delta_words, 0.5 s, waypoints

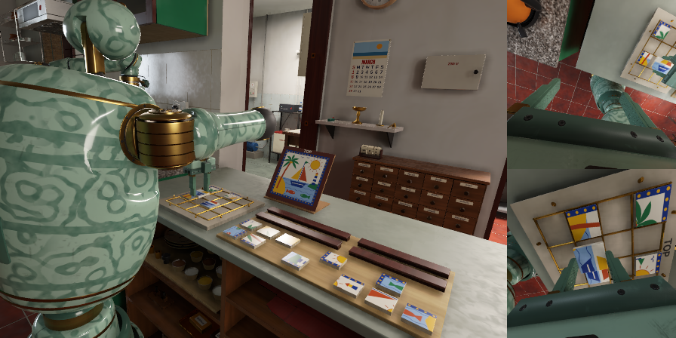R -178 355 989, 0 100 0, 63 0 77, 51. L -454 118 1090, 0 100 0, 85 0 -53, 110. Base. Camera 413, 1 26 97, 100 -6 0

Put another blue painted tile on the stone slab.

R right 1 down 23 tipaway 0 close 5 L right 0 tipaway 0 B500500500
